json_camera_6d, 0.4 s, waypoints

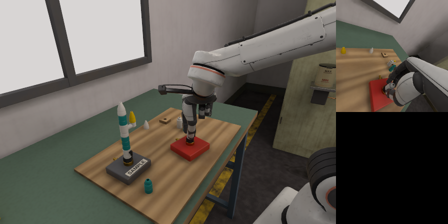R 79 67 725, 2 89 45, -1 -45 89, 13, tips 21 48 176, 34 82 178, 9 81 177, -14 60 80, -31 59 72. Camera 1290, -2 -90 -43
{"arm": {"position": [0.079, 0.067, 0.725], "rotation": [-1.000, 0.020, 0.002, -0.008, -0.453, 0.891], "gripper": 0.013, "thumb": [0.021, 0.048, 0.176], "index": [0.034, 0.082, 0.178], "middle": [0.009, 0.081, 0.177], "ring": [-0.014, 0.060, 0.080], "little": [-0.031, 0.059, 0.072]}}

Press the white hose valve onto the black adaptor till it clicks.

{"arm": {"position": [0.080, 0.068, 0.726], "rotation": [-1.000, 0.020, 0.003, -0.007, -0.453, 0.892], "gripper": 0.019, "thumb": [0.021, 0.044, 0.176], "index": [0.034, 0.086, 0.178], "middle": [0.009, 0.085, 0.177], "ring": [-0.015, 0.061, 0.080], "little": [-0.031, 0.059, 0.072]}}
